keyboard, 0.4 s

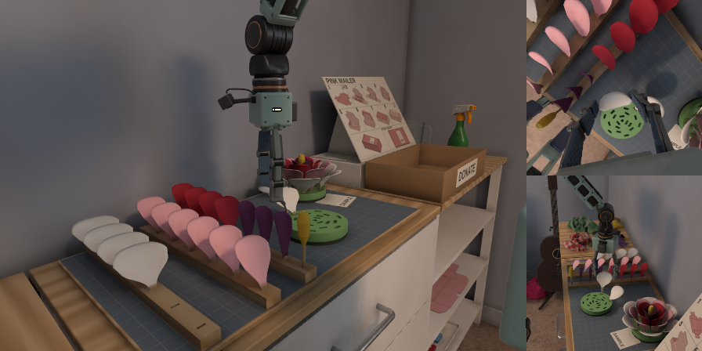R 7 188 655, -2 100 -1, -26 1 97, 72. Base. Camera 1108, -1 25 97, 100 3 0

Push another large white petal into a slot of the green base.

> d6 f7 w1 x1
